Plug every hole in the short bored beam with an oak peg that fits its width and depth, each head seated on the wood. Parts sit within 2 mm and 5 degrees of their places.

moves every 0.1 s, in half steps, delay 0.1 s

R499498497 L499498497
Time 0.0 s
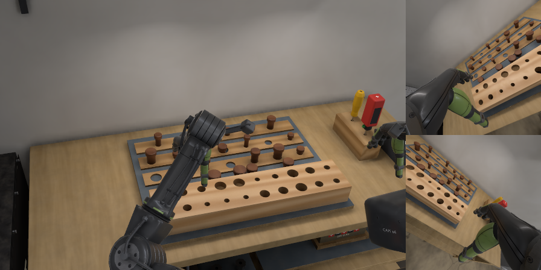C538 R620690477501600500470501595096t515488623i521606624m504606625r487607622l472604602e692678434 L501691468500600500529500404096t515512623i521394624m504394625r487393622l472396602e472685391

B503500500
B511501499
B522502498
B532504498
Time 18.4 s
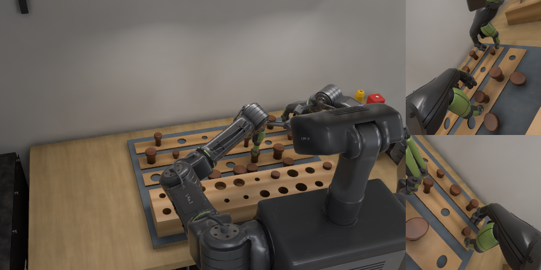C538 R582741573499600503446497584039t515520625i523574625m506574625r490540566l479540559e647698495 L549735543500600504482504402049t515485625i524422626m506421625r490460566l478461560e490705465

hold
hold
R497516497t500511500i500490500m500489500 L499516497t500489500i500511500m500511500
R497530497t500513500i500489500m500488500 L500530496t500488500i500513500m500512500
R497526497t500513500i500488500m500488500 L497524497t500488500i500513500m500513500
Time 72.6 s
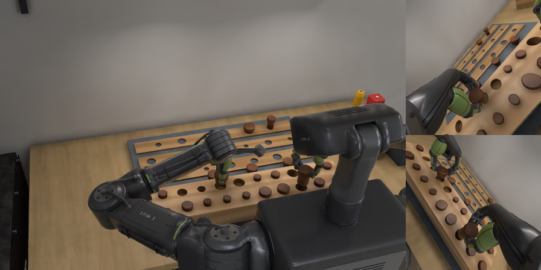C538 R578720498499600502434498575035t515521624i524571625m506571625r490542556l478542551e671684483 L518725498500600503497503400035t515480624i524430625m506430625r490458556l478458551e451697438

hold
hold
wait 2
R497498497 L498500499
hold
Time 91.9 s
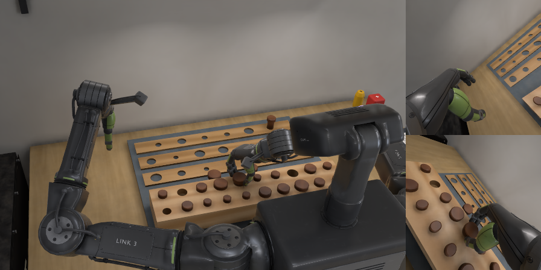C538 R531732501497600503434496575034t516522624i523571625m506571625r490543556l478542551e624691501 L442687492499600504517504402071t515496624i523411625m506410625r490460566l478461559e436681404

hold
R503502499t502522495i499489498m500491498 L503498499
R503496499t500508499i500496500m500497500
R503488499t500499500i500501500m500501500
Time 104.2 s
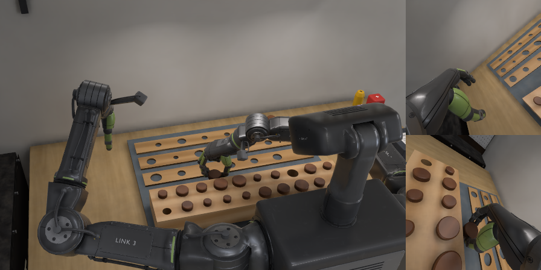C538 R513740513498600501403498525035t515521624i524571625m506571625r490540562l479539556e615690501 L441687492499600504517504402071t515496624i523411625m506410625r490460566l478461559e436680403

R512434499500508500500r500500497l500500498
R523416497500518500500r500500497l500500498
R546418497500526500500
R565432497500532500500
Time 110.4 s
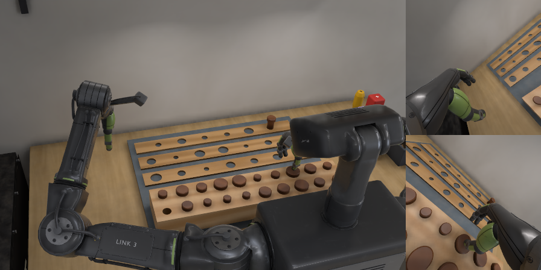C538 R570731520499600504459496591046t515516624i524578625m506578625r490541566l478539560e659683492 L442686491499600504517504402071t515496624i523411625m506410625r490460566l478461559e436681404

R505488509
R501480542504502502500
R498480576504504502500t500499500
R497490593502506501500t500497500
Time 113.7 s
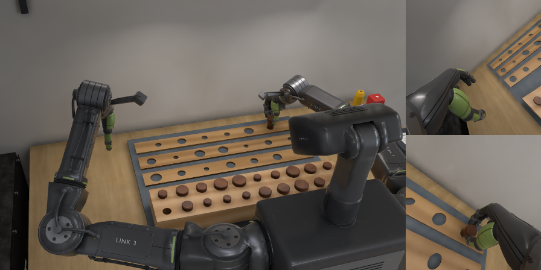C538 R565741589500600503473497596027t515525625i524566625m506567626r490541566l478539560e617689502 L442687492499600504517504402071t515496624i523411625m506410625r490460566l478461559e436681403

Rt502516495i499494498m500494497r500500497l501500497
R502496496t502517495i499493498m500492497
R502480495t501517495i499491498m500490497r500500497l501500497
R497464488r500500497l501500498
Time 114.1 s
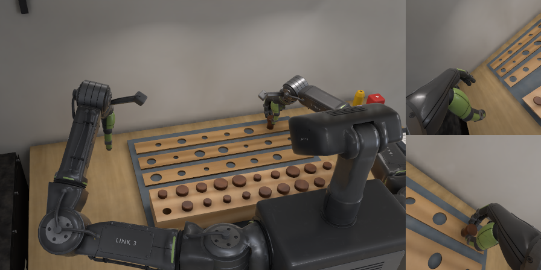C538 R565739589500600503473498596025t515527624i524566625m506567626r490541562l479539556e617688502 L441687492499600504517504402071t515496624i523411625m506410625r490460566l478461559e436681403

R474458460502496501500l500500498
R453464430500494500500r500500497l500500498
R442472414500490500500
R438476410499488502500r500501497l500501498
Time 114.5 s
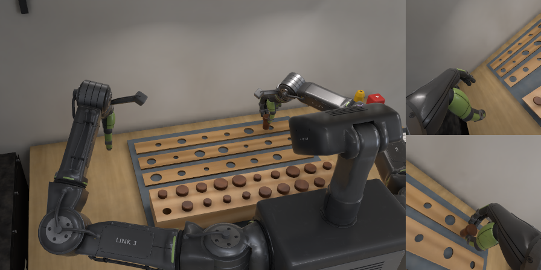C538 R557733577500600503469497595025t515527624i524566625m506567626r490540559l479539554e624684502 L442687492499600504517504402071t515496624i523411625m506410625r490460566l478461559e436681403

R436482409499486502500
R436482409498484499500
R436482409498484499500r499501499l500501499
R436482409500482500500
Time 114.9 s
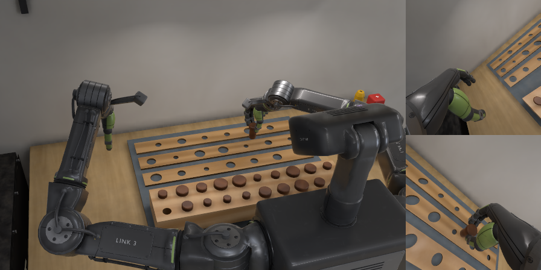C538 R541729555500600503457497590025t515527624i524566625m506567626r490542557l478541552e624681502 L441687492499600504517504402071t515496624i523411625m506410625r490460566l478461559e436681403

R436482409500480500500
R438480410497480501500r500501499l500501499
R438480410497480501500
R438482410500480500500
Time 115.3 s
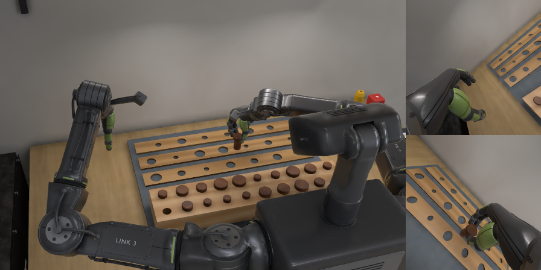C538 R528726538499600503446497584025t515527624i524566625m506567626r490543556l478542551e619679502 L441687492499600504517504402071t515496624i523411625m506410625r490460566l478461559e436681404

R436482409500480500500
R438482410500480500500
R438482410499480502500
R438482408497480501500
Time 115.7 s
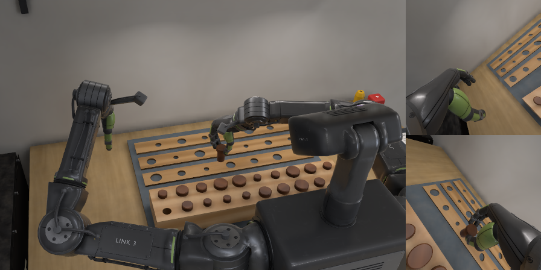C538 R513722516498600503433497574025t515527624i524566625m506567626r490543556l478542551e610677501 L441687492499600504517504402071t515496624i523411625m506410625r490460566l478461559e436681404

R438482410498480499500
R438480410500482500500
R438480410500482500500
R436482409499482502500
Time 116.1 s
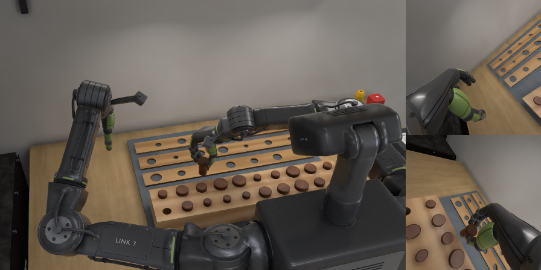C538 R499718497499600502423498564025t515527624i524566625m506567626r490543556l478542551e597674498 L441687492499600504517504402071t515496624i523411625m506410625r490460566l478461559e436681404

R438482410499484502500
R438482410500486500500
R438488410500488500500
R440500414499488502500e431480458
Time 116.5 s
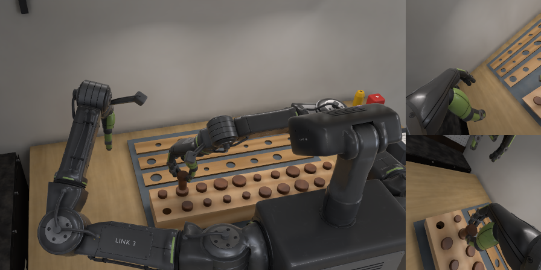C538 R486716480499600502418498556025t515527624i524566625m506567626r490543556l478542551e581671491 L441687492499600504517504402071t515496624i523411625m506410625r490460566l478461559e436681404

R458516437499490502500e451484467
R478528466e471506482
R493520486
hold
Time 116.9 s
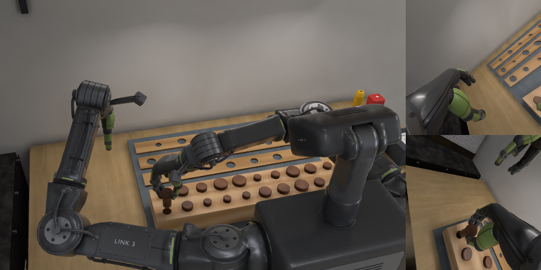C538 R479720471498600501415498553025t515527624i524566625m506567626r490543556l478542551e574670487 L442687492499600504517504402071t515496624i523411625m506410625r490460566l478461559e436680404

hold
R503498497500498500500
hold
hold
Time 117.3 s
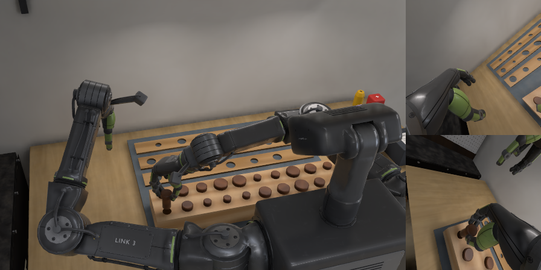C538 R480720470498600501415498552025t515527624i524566625m506567626r490543556l478542551e574671487 L441687492499600504517504402071t515496624i523411625m506410625r490460566l478461559e436680404

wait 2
R504496500
R504496500
R504496500
hold
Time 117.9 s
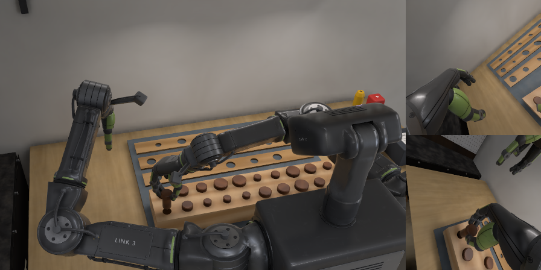C538 R480720471498600501415498552025t515527624i524566625m506567626r490543556l478542551e575670487 L441687492499600504517504402071t515496624i523411625m506410625r490460566l478461559e436680404

hold
R503498499
R503506499502500501500t501524492i498488496m499486494
R501518498504500500500t502526491i498486496m499485494
R502524496504500500500t502527491m500484494
R503520499i498486496m500485494
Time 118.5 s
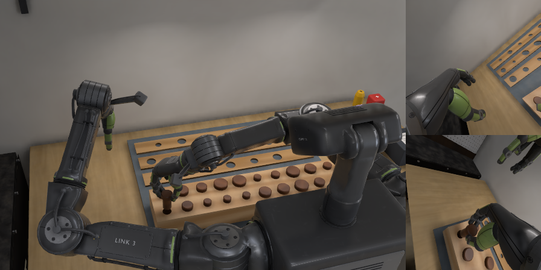C538 R480724471498600503415497552024t514527624i524565625m506566625r490543556l478542551e574672487 L441687492499600504517504402071t515496624i523411625m506410625r490460566l478461559e436680404

R503518499
R503520499t503528490e494524499
R504522500e496528500
hold
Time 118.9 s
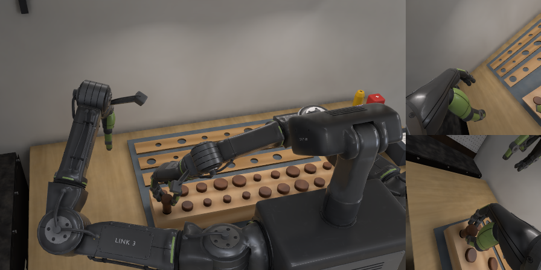C538 R480726470498600503415496552023t514527624i524564625m505566625r490543556l478542551e574675487 L442686492499600504517504402071t515496624i523411625m506410625r490460566l478461559e436680404

Rt502529490i497487496m500484494
R503498499t501522492m500484494
hold
R504490495t500520493i499492497m500486494
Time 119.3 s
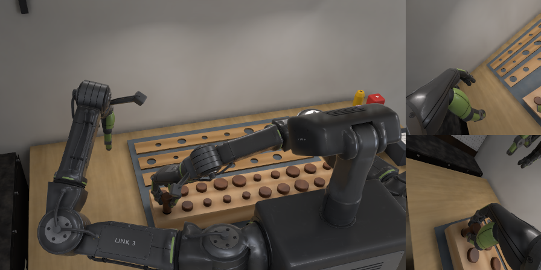C538 R480728471498600503415497552015t516532623i523560624m505564625r490543556l478542551e574676487 L441687492499600504517504402071t515496624i523411625m506410625r490460566l478461559e436681404

R503474488t500518494i499493498m500488495
R503462484497500501500t500517494i499494498
R504460482496500500500t500516495i499495498m500489495
R506468487t499515495
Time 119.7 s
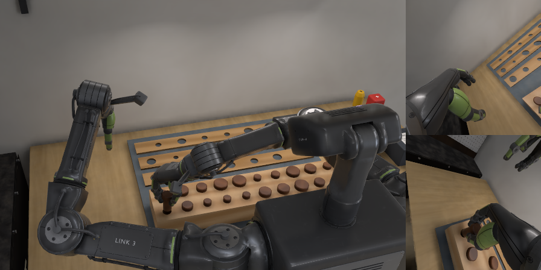C538 R480723469498600502415497552015t515532623i523560624m505564625r490543556l478542551e574673487 L441687492499600504517504402071t515496624i523411625m506410625r490460566l478461559e436681404

R503482493t499514496i499496499
Rm500489496
Rt499514496
Rm500490496
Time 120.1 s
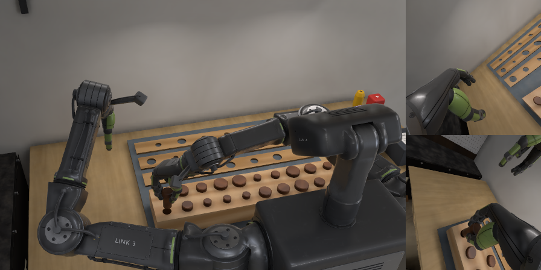C538 R480720468498600501415498552016t515531624i523560624m505564625r490543556l478542551e574672486 L441687492499600504517504402071t515496624i523411625m506410625r490460566l478461559e436681404

R502502501502498501500
R501508503506498501500t499513496
R501514503512496499500
R499518502514494498500
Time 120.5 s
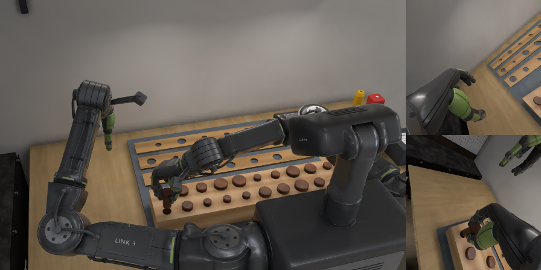C538 R480722468498600504414496551016t515531624i523560625m505564625r490543556l478542551e573672486 L441687492499600504517504402071t515496624i523411625m506410625r490460566l478461559e436681404

R500518504515496496500
R500516504514496498500e486512492
R501512503e491518496
R503504499504498500500e493512497
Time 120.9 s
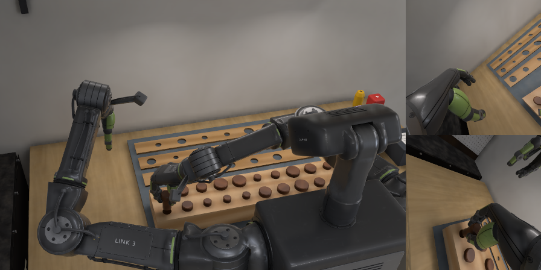C538 R479726470500599515412493547016t515531624i523560625m505564625r490543556l478542551e572674485 L441687492499600504517504402071t515496624i523411625m506410625r490460566l478461559e436681404

R503498499502500501500
hold
hold
hold
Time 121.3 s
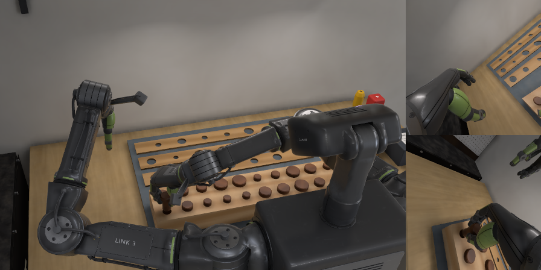C538 R479726470500599516412492547016t515531624i523560625m505564625r490543556l478542551e571674485 L441687492499600504517504402071t515496624i523411625m506410625r490460566l478461559e436681404

R503504499
R503510497
R503512497e495514498
R503512497e497526501
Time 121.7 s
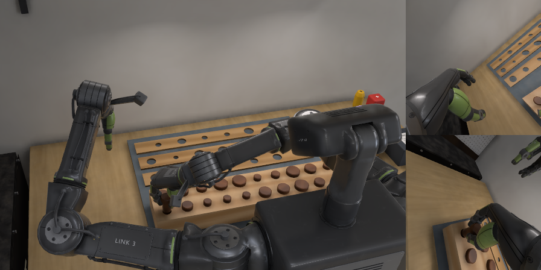C538 R479729470500599516412493547016t515531624i523560625m505564625r490543556l478542551e571675485 L441687492499600504517504402071t515496624i523411625m506410625r490460566l478461559e436681404

R503512499e496528500 Le502500501
R504510502e495520498
R503510499e498520499
Re498510499
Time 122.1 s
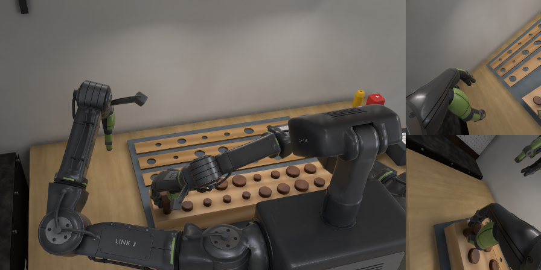C538 R479730469500599516412492547016t514531623i523559624m505564625r490543556l478542551e571680485 L442687492499600504517504402071t515496624i523411625m506410625r490460566l478461559e436681404

Le500502500
hold
hold
R502500501t500510497i500499499m500492497
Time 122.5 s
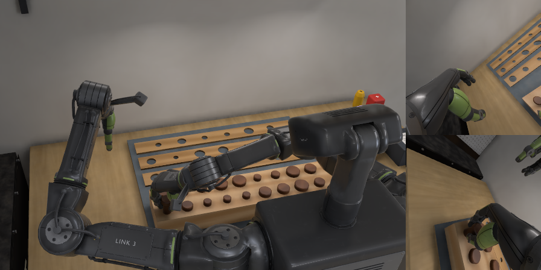C538 R479730469500599515412492547016t514530623i523559624m505564625r490543556l478542551e571681485 L441687492499600504517504402071t515496624i523411625m506410625r490460566l478461559e436681404

R503498499t500503499i500499500m500497499
Rt500499500i500501500m500501500
R503496499t500497500i500503500m500503500
R503492499t500496500i500506500m500505500
R503484499500500500500t501489500i500514501m500511500r500500503l501498502
R503472499m501509500r500499504l500499503
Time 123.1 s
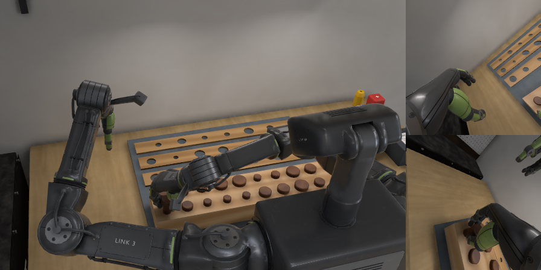C538 R479729469500599515412493547029t514524624i523566625m505570625r490543557l478542551e571680485 L441687492499600504517504402071t515496624i523411625m506410625r490460566l478461559e436681404

R503462499t501494501i500509501m501505500r500497505l501498505
R502458501495500502500r500498506l500499503
R498460505492500503500l501498503
R490472513488498503500r500501503l501499503e503482499
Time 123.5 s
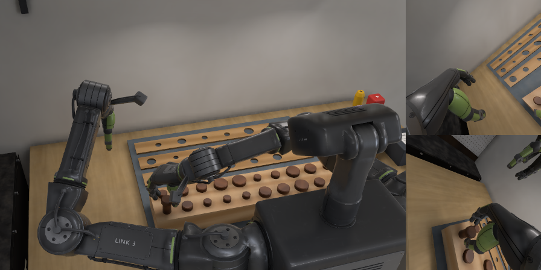C538 R479722470499599513412493547042t515518625i523575626m506575625r490540563l478540556e572676486 L441687492499600504517504402071t515496624i523411625m506410625r490460566l478461559e436681404

R483486519485498504500r500500502e503482499
R481496522487500505500
R483498519491500505500l500500501
R491502509
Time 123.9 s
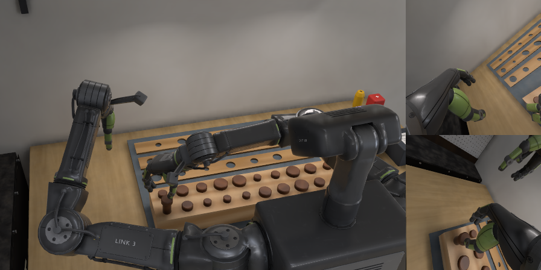C538 R475720474497600503412495547042t515518625i523575626m506575625r490540566l479539559e572675486 L441687492499600504517504402071t515496624i523411625m506410625r490460566l478461559e436681404

hold
hold
hold
hold
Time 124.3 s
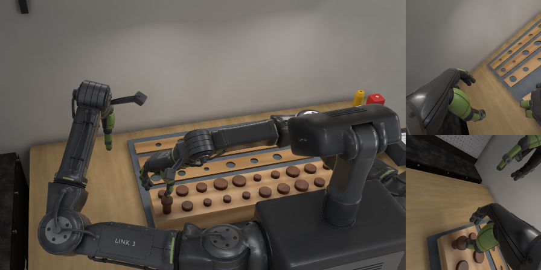C538 R474720474496600503412495547042t515518625i523575626m506575625r490540566l479539559e572675486 L441687492499600504517504402071t515496624i523411625m506410625r490460566l478461559e436681404

hold
R503504499
R503510497
R503520499
R502526501
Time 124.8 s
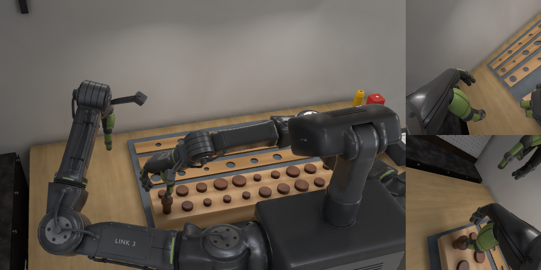C538 R474722474496600502412495547042t515518625i523575626m506575625r490540566l479539559e572676486 L441687492499600504517504402071t515496624i523411625m506410625r490460566l478461559e436681404

R504536502
R504540502
R501532503
hold
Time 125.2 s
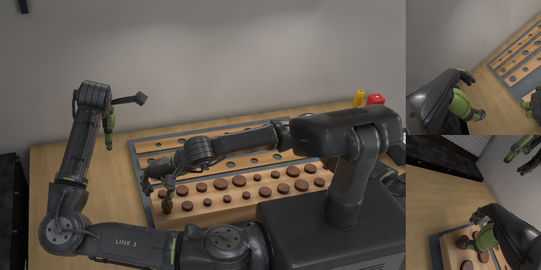C538 R474727474496600502412496547043t516518624i523575626m506575625r490540566l479539559e572679486 L442687492499600504517504402071t515496624i523411625m506410625r490460566l478461559e436681404

hold
R504510500t498501500
R504512500
R504522500t498501500
R504532502
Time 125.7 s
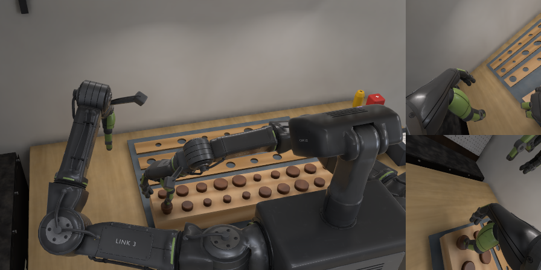C538 R473728474496600502412496547043t516518624i523575626m506575625r490540566l479539559e572679486 L442687492499600504517504402071t515496624i523411625m506410625r490460566l478461559e436681404

R504538502
R504538502t498501500
R504528502
hold
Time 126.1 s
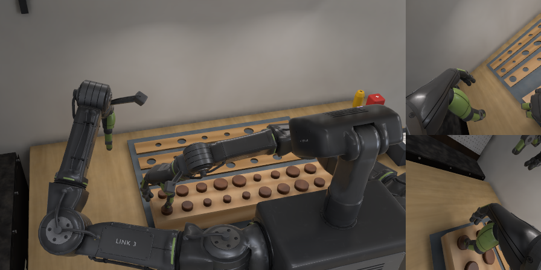C538 R474731474496600501412496547042t515518624i523575626m506575625r490540566l479539559e571681486 L442686492499600504517504402071t515496624i523411625m506410625r490460566l478461559e436681404

hold
R503528503
R503524503t498493501i500507500m500506500
R505506504t499483501i500514500m500514500
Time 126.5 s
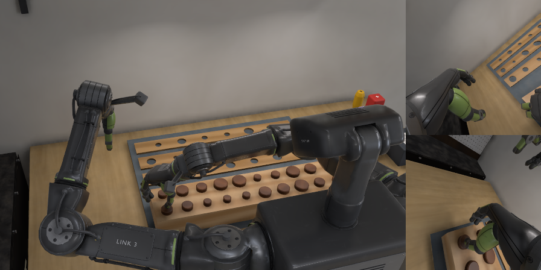C538 R474731474497600501412497547042t515519624i523575626m506575625r490540566l479539559e571681485 L442686492499600504517504402071t515496624i523411625m506410625r490460566l478461559e436681404

R511482505504504502500t499480501
R532452508504514502500t498479500
R554426511501524503500t500494499
R564422514500532500500t501503500
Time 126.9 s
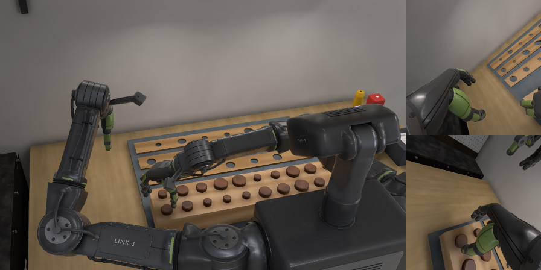C538 R479723476497600502417496556075t514499624i523589626m506589625r490540566l479539559e575675488 L441687492499600504517504402071t515496624i523411625m506410625r490460566l478461559e436681404

R562430513500534500500e527442508
R562432513499534497500t501504500e527436503
R561430515499532497500e530436501
R554440511499522497500e531442499
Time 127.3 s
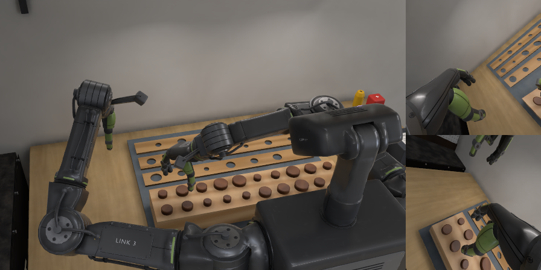C538 R492708480498600503433497574070t515504624i523589626m506589625r490540566l479539559e583662490 L441687492499600504517504402071t515496624i523411625m506410625r490460566l478461559e436681404

R542456508498512499500e528450497
R524474504e515468496
R509490500e502490496
hold
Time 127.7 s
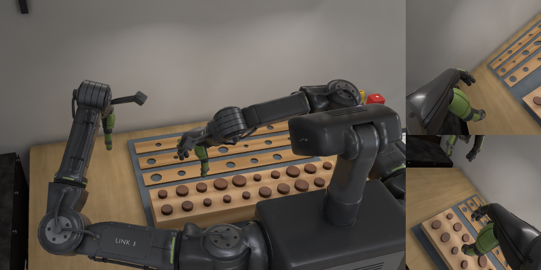C538 R498702481498600502437497578070t515504624i523589626m506589625r490540566l479539559e587655490 L442687492499600504517504402071t515496624i523411625m506410625r490460566l478461559e436681404

hold
hold
hold
hold
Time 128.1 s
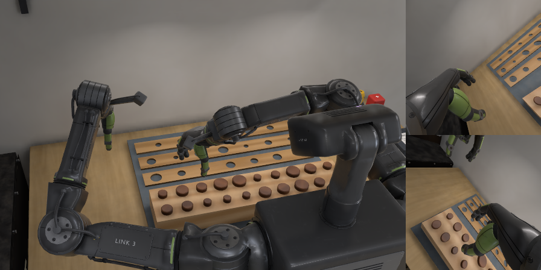C538 R497702481499600502437498578070t515504624i523589626m506589625r490540566l479539559e587655490 L441687492499600504517504402071t515496624i523411625m506410625r490460566l478461559e436681404

hold
hold
hold
hold
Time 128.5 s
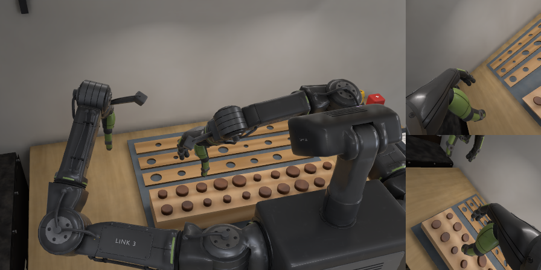C538 R497702481499600502437498578070t515504624i523589626m506589625r490540566l479539559e587655490 L441687492499600504517504402071t515496624i523411625m506410625r490460566l478461559e436681404

hold
hold
hold
hold
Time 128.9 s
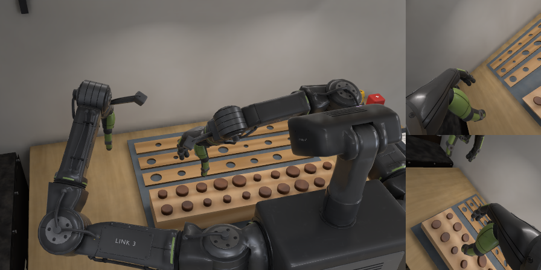C538 R497702481499600502437498578070t515504624i523589626m506589625r490540566l479539559e587655490 L441687492499600504517504402071t515496624i523411625m506410625r490460566l478461559e436681404

done
